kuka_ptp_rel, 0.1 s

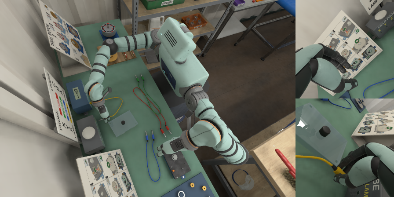R joints 107 31 -76 70 -85 65 127, 581 87 45, 6 1 -100, 0 100 1, 9, tips 13 28 104, 18 49 105, 3 50 105. L joints 22 104 45 109 146 -125 77, 406 385 291, 0 0 -100, -100 0 0, 23, tips 13 -21 105, 18 -57 105, 4 -57 105. Torso joints 141. Base. Camera 551 390 859, -27 -35 -90, -90 43 10

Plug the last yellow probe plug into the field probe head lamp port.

R: PTP_REL {A1 0.14, A2 -0.36, A3 -0.11, A4 -0.96, A5 0.17, A6 0.55, A7 -0.75}
R: GRIP(0.0)
L: GRIP(23.3)
